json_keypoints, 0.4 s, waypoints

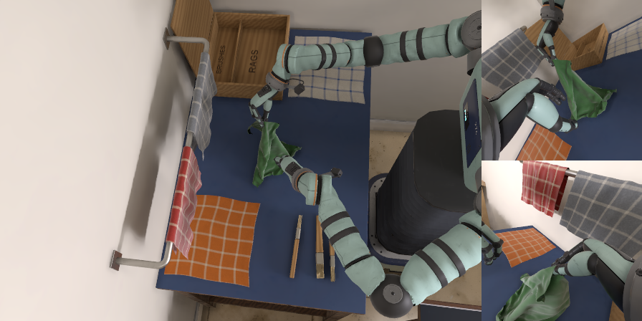R 634 -32 200, -9 47 -88, 94 34 9, 0, tips 16 36 106, 21 43 106, 4 34 103. L 545 97 165, 8 -19 -98, -75 64 -18, 42, tips 13 -12 105, 18 -66 106, 3 -67 106. Base. Camera 519 560 1364, 13 -37 -92, -99 -12 -9
{"right": {"points": [644.6, -88.2, 305.1, 624.6, -35.6, 198.6, 643.3, -28.7, 200.4], "thumb": [15.8, 36.0, 105.7], "index": [20.7, 43.2, 105.9], "middle": [3.6, 33.6, 103.2]}, "left": {"points": [535.4, 119.8, 282.0, 521.5, 117.1, 158.9, 567.6, 77.4, 170.1], "thumb": [12.7, -12.0, 104.9], "index": [17.7, -66.3, 105.7], "middle": [3.3, -66.7, 105.6]}, "base": [0.0, 0.0, 0.000]}

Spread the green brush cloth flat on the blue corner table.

{"right": {"points": [644.5, -88.5, 305.2, 624.4, -35.9, 198.8, 643.5, -28.9, 200.6], "thumb": [14.6, 54.4, 98.3], "index": [16.6, 30.0, 100.6], "middle": [4.3, 33.3, 102.7]}, "left": {"points": [503.0, 71.1, 290.2, 511.6, 97.4, 169.4, 552.0, 51.4, 178.1], "thumb": [12.4, -12.5, 104.5], "index": [17.8, -65.8, 105.8], "middle": [3.3, -66.8, 105.6]}, "base": [0.0, 0.1, 0.000]}
